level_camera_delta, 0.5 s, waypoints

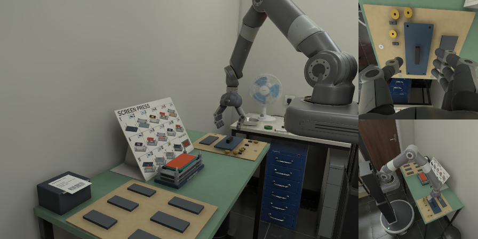R 277 357 1326, -1 100 -1, -87 0 49, 77, tips 0 -51 176, 30 49 179, 0 49 179, -30 49 178. Base. Camera 481, 0 24 97, 100 -2 0

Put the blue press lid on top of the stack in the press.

R510504514501500500500t500500500i500500500m500500500r500500501
